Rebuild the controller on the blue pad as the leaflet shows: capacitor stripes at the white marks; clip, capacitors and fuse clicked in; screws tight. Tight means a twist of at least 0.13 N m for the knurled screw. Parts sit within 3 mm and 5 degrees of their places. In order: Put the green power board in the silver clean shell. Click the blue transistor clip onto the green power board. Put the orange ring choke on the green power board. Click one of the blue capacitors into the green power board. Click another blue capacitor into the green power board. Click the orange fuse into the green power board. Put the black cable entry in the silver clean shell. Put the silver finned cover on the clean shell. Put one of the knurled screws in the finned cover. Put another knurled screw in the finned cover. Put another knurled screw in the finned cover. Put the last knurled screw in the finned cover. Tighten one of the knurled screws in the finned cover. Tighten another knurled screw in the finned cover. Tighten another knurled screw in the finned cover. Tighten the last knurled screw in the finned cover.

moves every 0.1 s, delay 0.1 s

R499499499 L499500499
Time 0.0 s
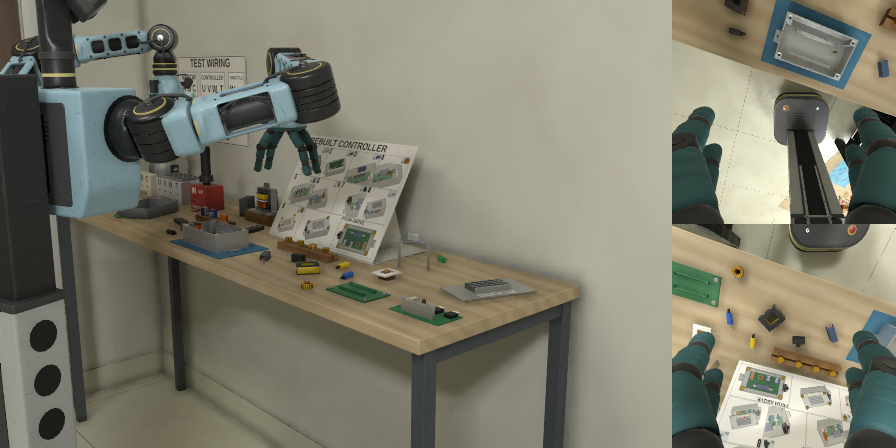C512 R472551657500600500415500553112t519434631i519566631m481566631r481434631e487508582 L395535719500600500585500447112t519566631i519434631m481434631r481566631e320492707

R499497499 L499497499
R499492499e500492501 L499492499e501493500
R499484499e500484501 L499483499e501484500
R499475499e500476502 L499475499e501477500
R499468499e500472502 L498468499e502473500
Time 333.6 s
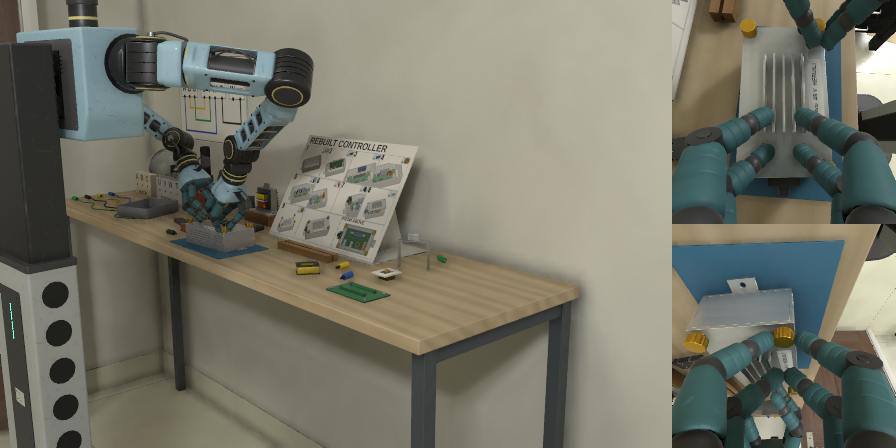C512 R427592709469587539422500438014t518485631i519515631m481506631r481494630e476503631 L414592735539582459427500432017t518516631i519484631m481484631r481516631e332508783

Rm500463467r500538467
R500500500500501500500t500529482r500537468
R500500500500504500500
R500500500500514500500
R501501501499529500500
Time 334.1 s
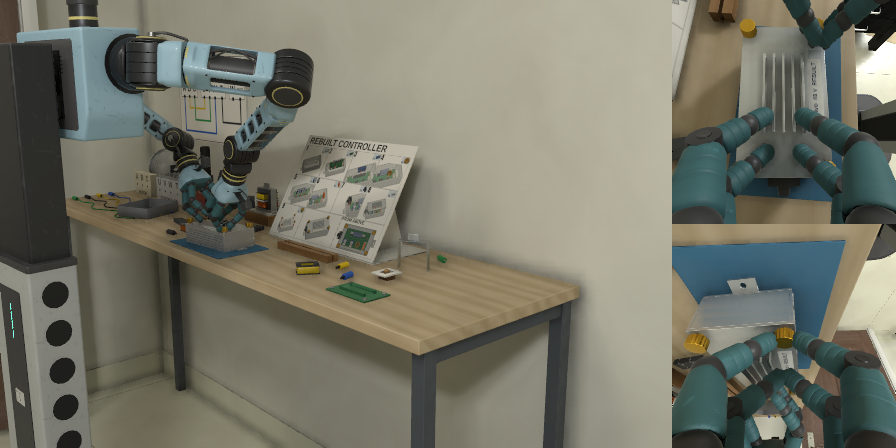C512 R427592709469587539421500438011t518487630i519514630m481504629r481495629e476503631 L414592735539582458427500432017t518516631i519484631m481484631r481516631e332508783

R502501501499543500500
R503500501500553500500
R504500501501558500500 Lm500500501
R504500500502560500500
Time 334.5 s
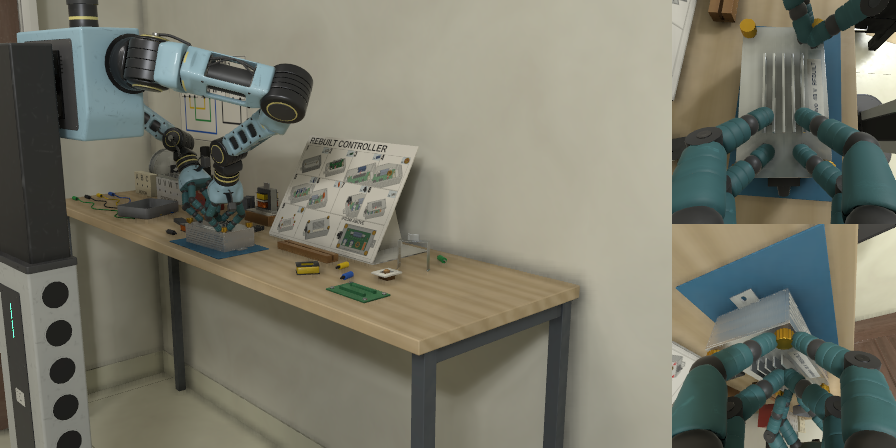C512 R428592709487587547403500474010t518487630i519514630m481504629r481495629e474512626 L414592735539582458427500432017t518516631i519484631m481484631r481516631e332508783

R504500500502556500500
R504499500502549500500
R503499500501536499500
R502500500501521499500 Lr500509504
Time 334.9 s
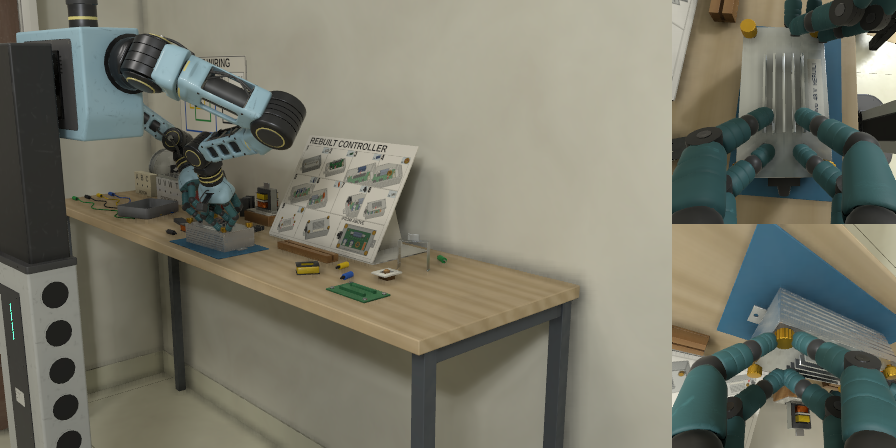C512 R430592709518587546407499537010t518487630i519514630m481504629r481495629e469525629 L414592735539582459427501432017t518516631i519484631m481484631r481516631e332508783

R501500500
hold
R500500500500501500500
hold
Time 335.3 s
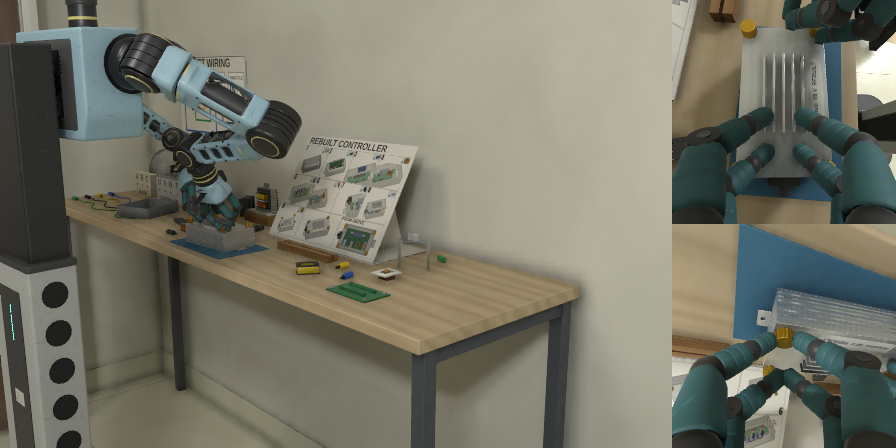C512 R430592709526586543415500553011t518487630i519514630m481504629r481495629e467529631 L414592735539582459427501432017t518516631i519484631m481484631r481516631e332508783

hold
R501500500500508500500
R501500500500514500500e496507511
R501500500500514500500t500524487i500464476m500468475r500532476
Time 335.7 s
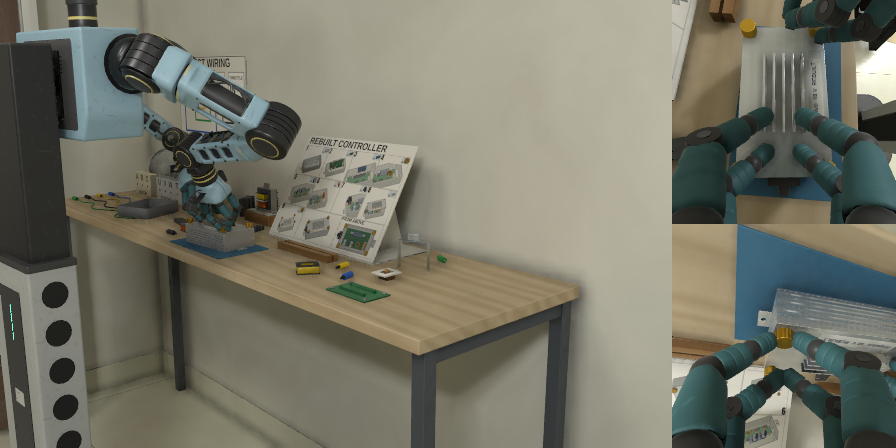C512 R430592709527586542416499555010t518487630i519514630m481504629r481495629e467529632 L414592735539582459427500432017t518516631i519484631m481484631r481516631e332508783

Rt500518492i500471484m500475484r500525484 Lr500510503
Rt500520490i500468481m500473481r500528481
Rt500515493i500475487m500479487r500521487
Rt500515494i500477488m500480488r500520488
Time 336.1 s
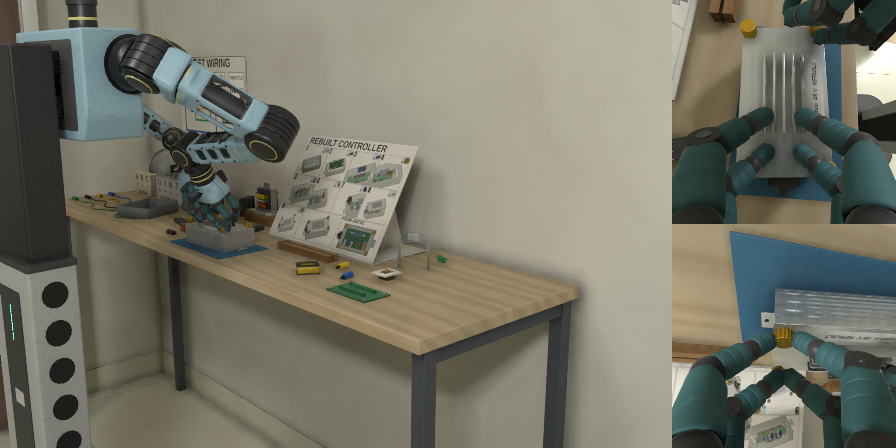C512 R431592708532586539424499565011t518487630i519514630m481505630r481495629e466531634 L414592735539582459427500432017t518516631i519484631m481484631r481516631e332508783

Rt500516493i500474486m500478486r500522486 Lm500499500
R501500500500504500500
R501500500500511500500
R501500500499514500500
R501500500499511500500
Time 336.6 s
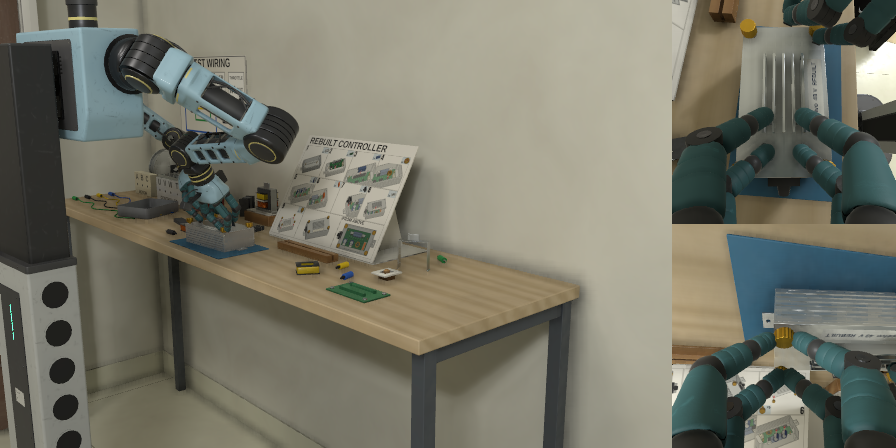C512 R431592708534587536428499570012t518487630i519514630m481505630r481495629e466532635 L414592735539582459427500432017t518516631i519484631m481484631r481516631e332508783

Rt500520491i500470483m500474482r500526483
Rt500521490i500468481m500472480r500528481
Rt500524487i500464477m500468476r500532476
Rt500527485i500461472m500465471r500535472
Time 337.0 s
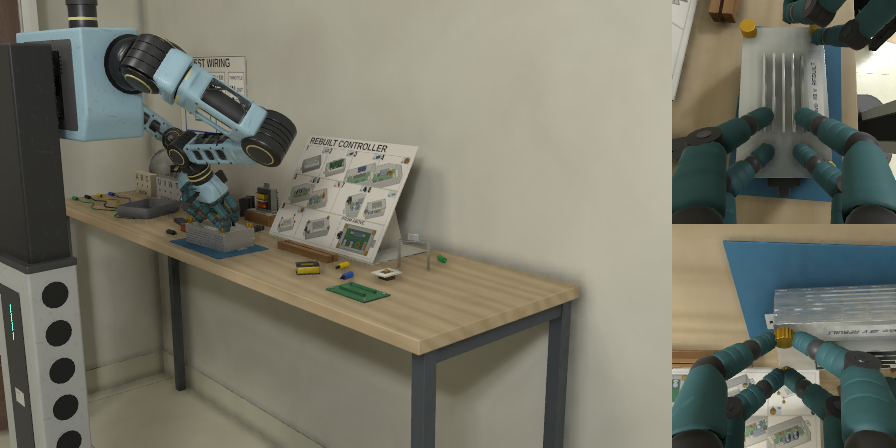C512 R431592708537587533433500575011t518487630i519514630m481505630r481495629e464533637 L414592735539582459427500432017t518516631i519484631m481484631r481516631e332508783

R501500500500501500500t500529483i500459469m500463468r500537468
R501500500500508500500 Lr500510504
R501500500500514500500i500459468
R501500500500513500500t500528483
hold
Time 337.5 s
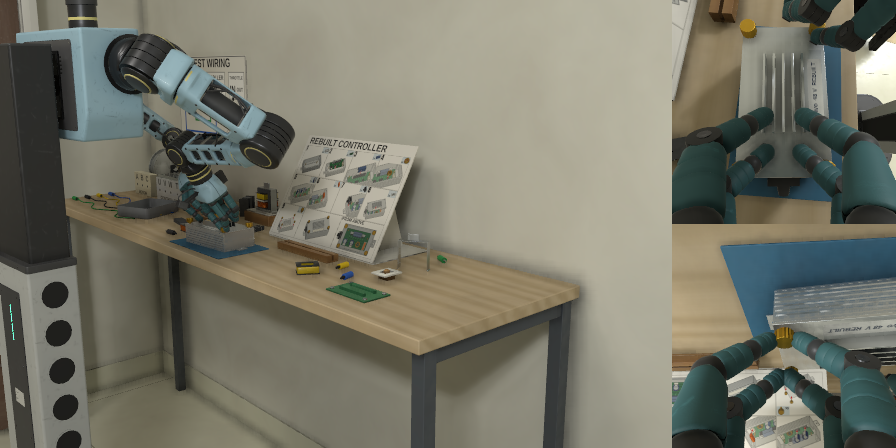C512 R431592708540587530441500581011t518487630i519514630m481505630r481495629e463535638 L414592735539582459427500432017t518516631i519484631m481484631r481516631e332508783

hold
Lm500500501
hold
hold
R501500500500508499500
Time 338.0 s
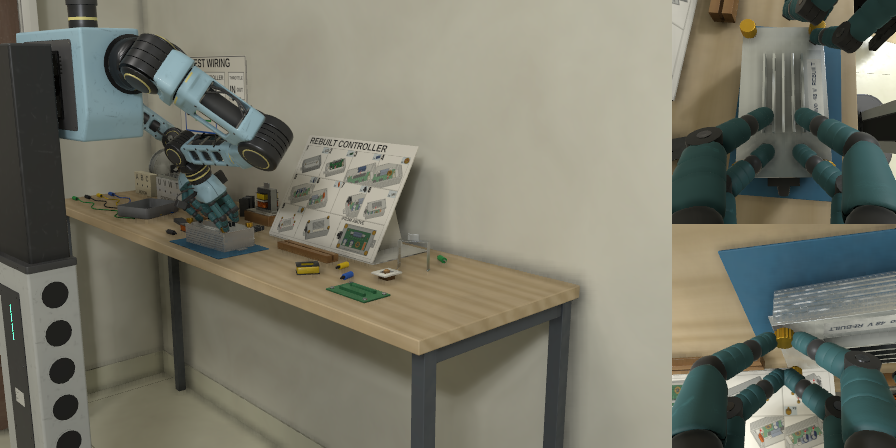C512 R431592708541587528444500583011t518487630i519514630m481505630r481495629e462536639 L414592735539582459427500432017t518516631i519484631m481484631r481516631e332508783

R501500499500514499500
R501500500500514500500
R501500500
Rt500526485i500461471m500465471r500535471
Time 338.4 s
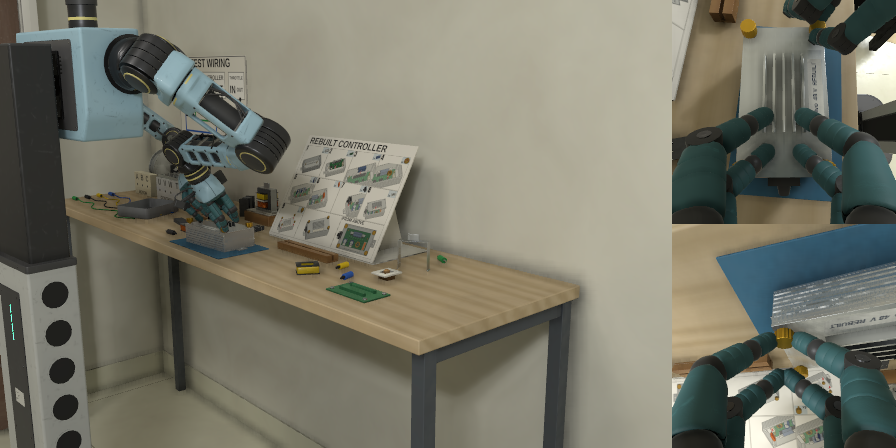C512 R431592707544587523454500589010t518487630i519514630m481505630r481495629e461538641 L414592735540582459427501432017t518516631i519484631m481484631r481516631e332508783

Rt500527485i500460471m500464470
Rt500528483i500459468m500463467r500537468
hold
R501500500500504500500
R501500500500511500500
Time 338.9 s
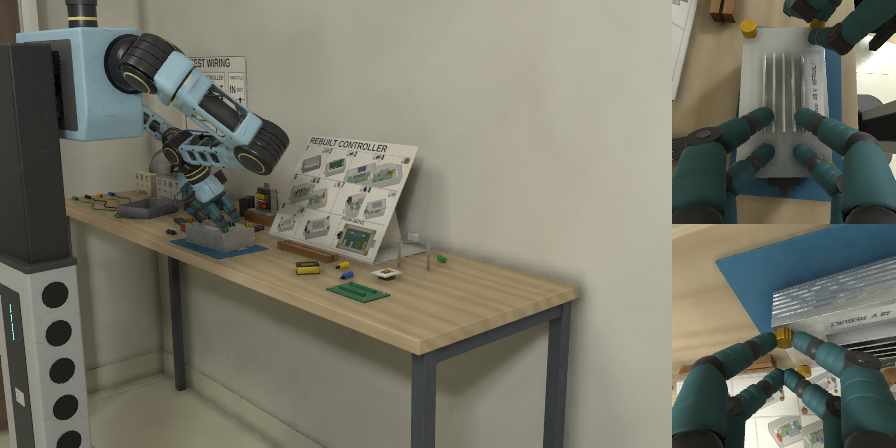C512 R432592707545587522457500590010t518487630i519514630m481505630r481495629e460538641 L414592735540582459427501432017t518516631i519484631m481484631r481516631e332508783

R501500499500514499500
R501500500500511499500 Lm500499500
R501500500t500526486i500461472m500465472r500535472
R501500500500502500500t500526485i500460470m500465470r500535470
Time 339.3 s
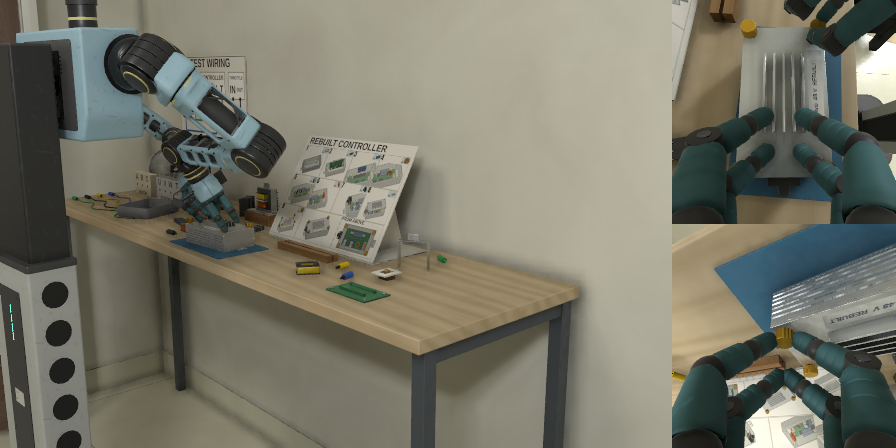C512 R432592707547587517467500594010t518487630i519514630m481505630r481495629e458540643 L414592735540582459427501432017t518516631i519484631m481484631r481516631e332508783

Rt500528484i500459468m500463468r500537468
Lr500511503
R501500500500501500500
R501500500500508500500
R502500499500514500500
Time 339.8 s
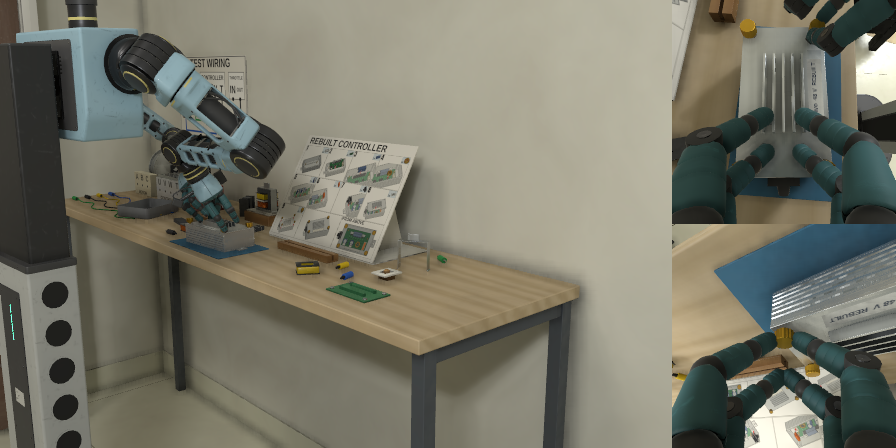C512 R432592707548587515470500595010t518487630i519514630m481505630r481495629e458541643 L414592735539582458427500432017t518516631i519484631m481484631r481516631e332508783

R501500499500513500500
hold
hold
hold
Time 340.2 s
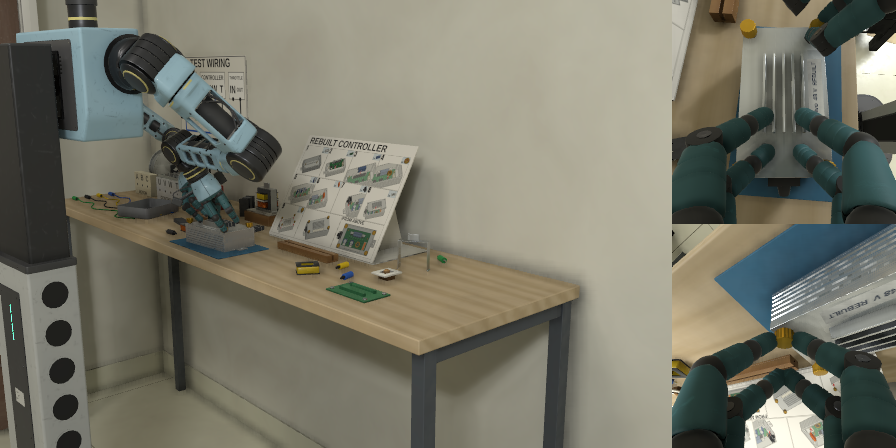C512 R432592706549587509481500598010t518487630i519514630m481505630r481495629e456542645 L414592735540582458427500432017t518516631i519484631m481484631r481516631e332508783

hold
R501500499500508500500
R501500499500514500500e494503507 Lr500510504
R501500499500514500500
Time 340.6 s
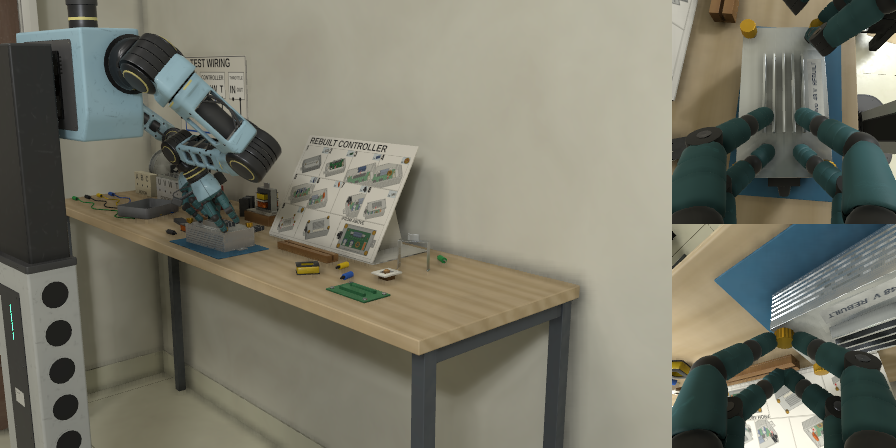C512 R432592706549587509483500599010t518487630i519514630m481505630r481495629e455543645 L414592735540582458427500432017t518516631i519484631m481484631r481516631e332508783

hold
hold
hold
Lm500500501
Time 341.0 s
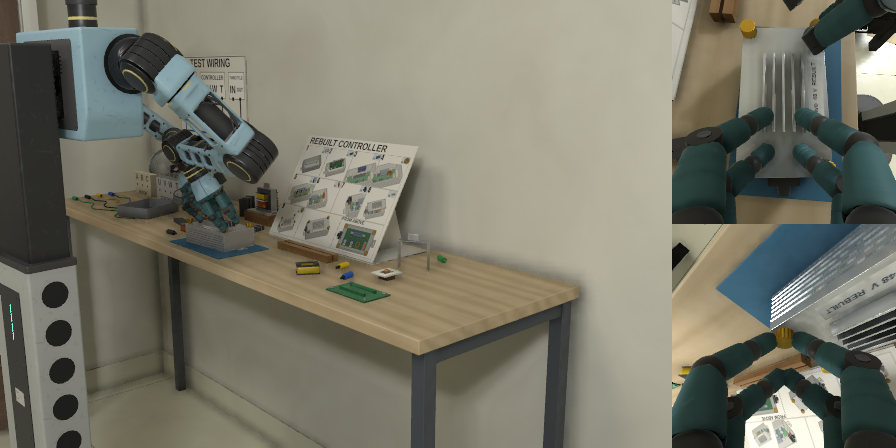C512 R432592706550587502497500600010t518487630i519514630m481505630r481495629e454544647 L414592735539582458427500432017t518516631i519484631m481484631r481516631e332508783

hold
R501500500500504500500
R501500499500512500500e497501507
R501499499500514500500e498499510
R502499499500511500500
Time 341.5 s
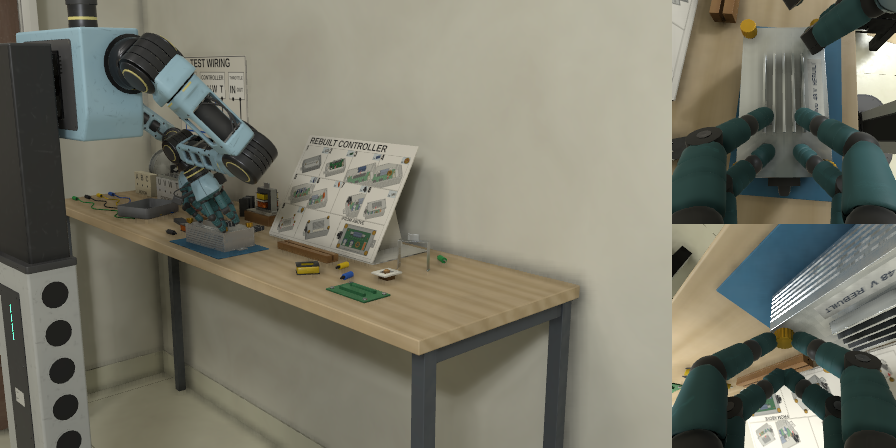C512 R432592706550587500501499600010t518487630i519514630m481505630r481495629e453544647 L414592735540582459427501431017t518516631i519484631m481484631r481516631e332508783

hold
Lm500499500
hold
hold
